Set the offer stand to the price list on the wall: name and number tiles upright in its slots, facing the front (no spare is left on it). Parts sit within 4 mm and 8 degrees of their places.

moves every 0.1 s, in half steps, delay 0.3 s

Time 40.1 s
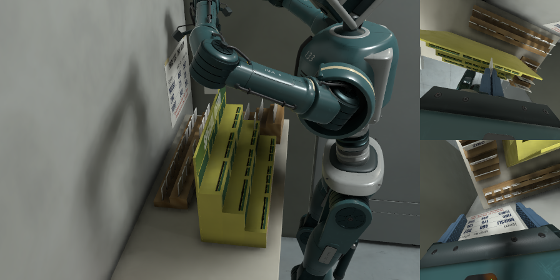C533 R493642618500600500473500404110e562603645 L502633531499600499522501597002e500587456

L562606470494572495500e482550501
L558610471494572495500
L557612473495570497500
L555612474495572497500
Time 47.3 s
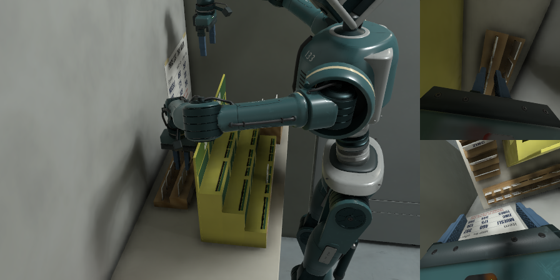C533 R493642618500600500473500404110e562603645 L471702521500600500402500520020e492619455

hold
L498512501
L499522502
L499524502
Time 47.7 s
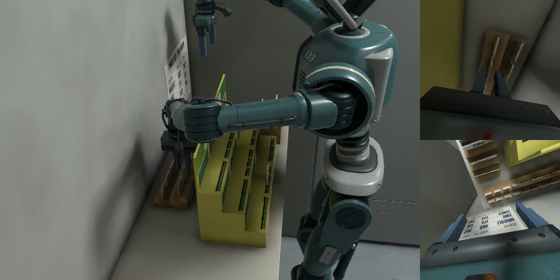C533 R493642618500600500473500404110e562603645 L471702521500600500402500519020e492619455

L500518500
L499510498
L500504500501500502480
L500502500
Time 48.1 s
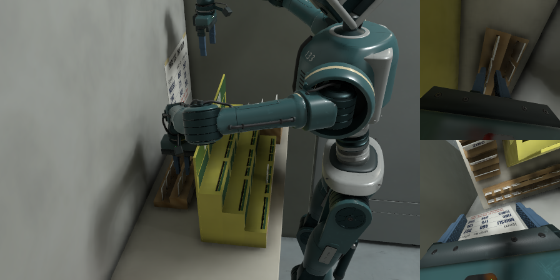C533 R493642618500600500473500404110e562603645 L471707522500600500402500519020e492621456

hold
hold
hold
hold
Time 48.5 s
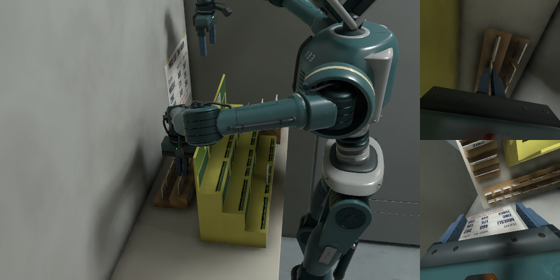C533 R493642618500600500473500404110e562603645 L471707521499600500402499519003e492622456

L500498500
L500482500
L500464500502504499500
L500446500499518498500
L501434502499536498500e503462495
L503420503500554500500
